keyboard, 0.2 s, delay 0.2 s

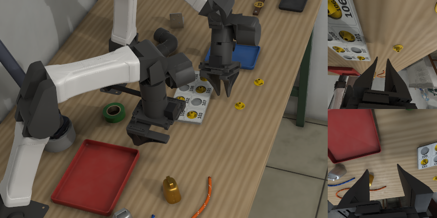R -169 976 896, -4 100 3, 38 -1 92, 75. L 39 1037 1068, -14 86 -49, 91 -8 -40, 25. Camera 1083, -8 71 70, 99 12 0

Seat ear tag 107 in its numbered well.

L> d16 f5 s3 q1 j1
